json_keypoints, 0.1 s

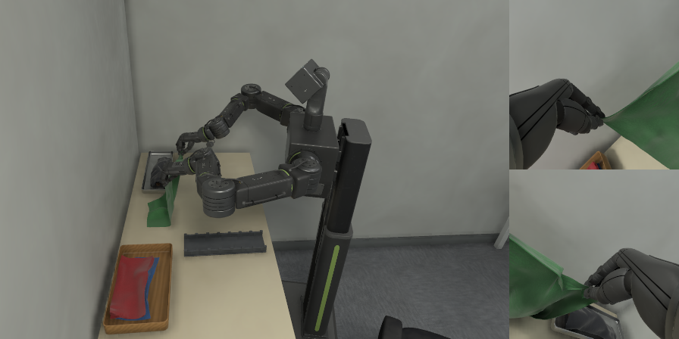R 565 -126 256, 38 2 -92, 92 0 38, 0, tips 12 34 105, 18 44 106, 2 44 106, -11 38 103, -23 40 92. L 565 93 255, 38 -5 -92, -92 0 -38, 0, tips 12 -37 104, 19 -41 105, 3 -36 104, -11 -38 102, -24 -40 91. Base. Camera 195 1270 1069, 3 -85 -52, -99 -8 7
{"right": {"points": [519.0, -128.6, 366.5, 555.6, -126.4, 251.8, 574.1, -126.4, 259.4], "thumb": [12.0, 33.6, 105.0], "index": [17.7, 44.4, 106.2], "middle": [1.7, 43.6, 105.5], "ring": [-10.6, 38.2, 102.5], "little": [-23.1, 39.9, 91.9]}, "left": {"points": [519.4, 98.7, 365.3, 556.1, 92.5, 250.8, 574.6, 92.6, 258.5], "thumb": [12.3, -37.1, 104.2], "index": [18.7, -41.1, 105.2], "middle": [2.8, -36.4, 103.7], "ring": [-10.9, -37.9, 102.1], "little": [-23.7, -40.3, 91.3]}, "base": [0.0, 0.0, 0.000]}

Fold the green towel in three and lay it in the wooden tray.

{"right": {"points": [518.7, -131.0, 370.4, 556.3, -129.4, 256.0, 574.8, -129.3, 263.8], "thumb": [16.6, 64.9, 88.5], "index": [15.9, 25.9, 97.9], "middle": [3.7, 35.3, 101.1], "ring": [-10.5, 38.1, 102.5], "little": [-23.1, 40.4, 91.8]}, "left": {"points": [519.3, 102.0, 369.4, 556.6, 95.4, 255.1, 575.0, 95.5, 262.8], "thumb": [16.1, -61.6, 91.5], "index": [15.2, -24.5, 97.3], "middle": [3.7, -34.3, 101.7], "ring": [-10.9, -37.8, 102.1], "little": [-23.6, -40.1, 91.3]}}
